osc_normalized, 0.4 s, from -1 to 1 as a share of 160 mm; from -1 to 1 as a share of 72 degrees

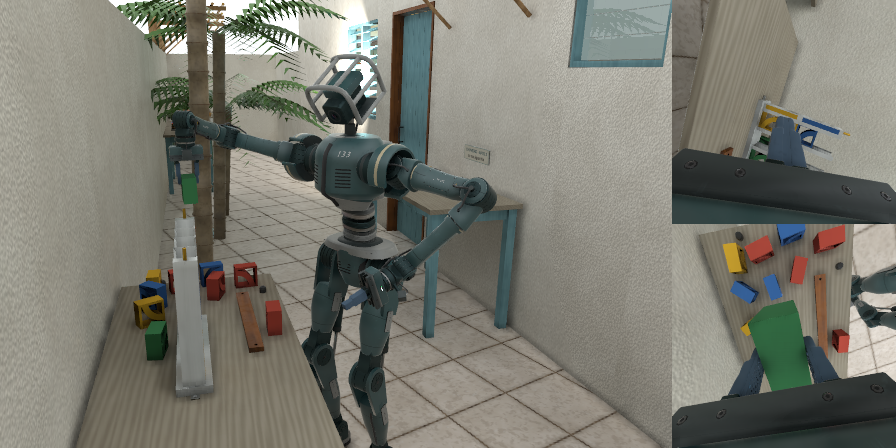R 457 -373 492, -1 -1 -100, -90 45 0, 48. L 403 345 230, 91 -24 -34, 33 -9 94, 0. Base. Camera 1431 1316 865, -68 -68 -27, -70 71 0

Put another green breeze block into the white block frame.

[0.400, 0.525, 0.239, -0.001, 0.000, -0.031, 0.31, 0.000, 0.000, 0.000, 0.000, 0.000, 0.000, 1.00, 0.000, 0.000, 0.000]
